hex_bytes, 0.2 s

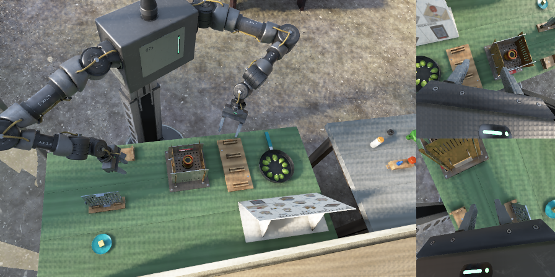R -244 1241 503, 42 91 -2, 0 -2 -100, 40. L 226 1143 663, -18 82 -54, -95 0 32, 70. Base. Camera 1460, 10 87 47, 99 -11 0

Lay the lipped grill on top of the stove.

6148AF6C283B819755A258008008008008008005CD800800800
